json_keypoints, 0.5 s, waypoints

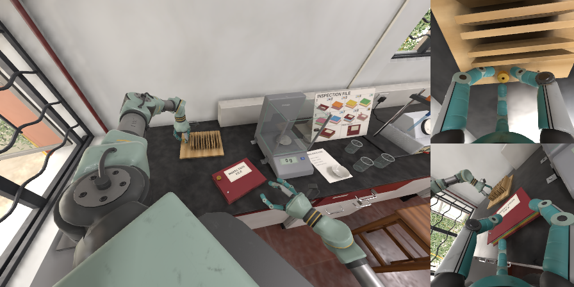R 465 89 979, 20 97 -15, 16 -19 -97, 69, tips 0 -8 147, 53 28 147, -51 30 147. L 437 653 902, -1 0 -100, -30 -96 0, 33, tips 0 25 146, 21 -12 146, -22 -12 146. Base. Head 43 45. Camera 85 58 1531, 51 48 -71, 68 -73 0
{"right": {"points": [441.2, -27.4, 997.6, 458.5, 97.0, 1022.3, 472.5, 80.3, 935.8], "thumb": [0.0, -8.0, 146.8], "index": [53.4, 28.2, 146.6], "middle": [-51.2, 30.0, 146.9]}, "left": {"points": [437.5, 653.0, 1022.3, 428.9, 627.9, 902.3, 444.7, 678.9, 902.4], "thumb": [0.0, 24.6, 146.2], "index": [21.3, -11.8, 146.4], "middle": [-21.6, -12.4, 146.3]}, "base": [0.0, 0.0, 0.000], "head": [0.750, 0.787]}

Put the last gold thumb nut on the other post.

{"right": {"points": [441.1, -27.5, 997.5, 458.5, 96.9, 1022.2, 472.5, 80.2, 935.8], "thumb": [0.0, -8.0, 147.1], "index": [53.3, 27.8, 146.6], "middle": [-51.4, 30.3, 146.9]}, "left": {"points": [437.5, 651.7, 1019.6, 429.0, 626.6, 899.5, 444.9, 678.0, 899.7], "thumb": [0.0, 24.7, 146.1], "index": [21.0, -12.2, 146.2], "middle": [-21.7, -11.9, 146.4]}, "base": [0.0, 0.1, -0.001]}
